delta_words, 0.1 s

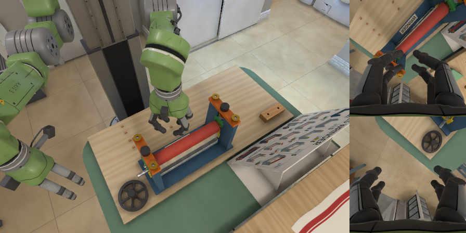R -319 528 159, 1 100 1, 94 -1 -34, 112, tips 19 -64 147, 18 64 147, -18 64 147, -18 -64 146. L -23 510 306, 0 100 0, 97 0 -24, 19, tips 19 18 146, 18 -17 147, -18 -18 147, -18 17 147. Base. Camera 800, -2 83 55, 100 3 0

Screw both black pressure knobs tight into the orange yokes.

R right 1 away 1 tipaway 0t500500500i500500501m500500500r500500501 L left 31 down 11 near 19 ccw 29 close 1t499500500i500500501m500500500r500500500 B500500500
